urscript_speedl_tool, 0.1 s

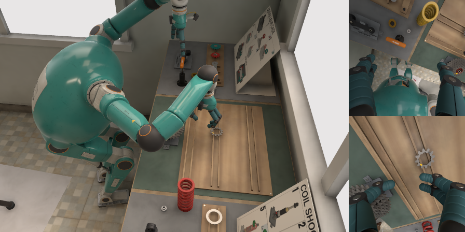R 115 883 872, 0 100 0, 87 0 -49, 48, tips 0 -32 134, 12 32 136, -12 33 136. L 19 708 1177, 0 100 0, 22 0 -98, 126, tips 0 75 145, 12 -74 147, -12 -74 147. Base. Camera 958, 0 70 72, 100 0 0

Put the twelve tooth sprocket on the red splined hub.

speedl(in_tool([0.092, 0.134, 0.092, -0.04, 0.01, 0.06]), a=5) # right
rq_move(144) # right
set_thumb([0.000, 0.000, 0.000]) # right
set_index([0.000, 0.000, 0.000]) # right
set_middle([0.000, 0.000, 0.000]) # right
speedl(in_tool([0.000, 0.000, 0.000, 0.00, 0.00, 0.00]), a=5) # left
rq_move(0) # left
set_thumb([0.000, 0.000, 0.000]) # left
set_index([0.000, 0.000, 0.000]) # left
set_middle([0.000, 0.000, 0.000]) # left
set_base([0.000, 0.000, 0.00])
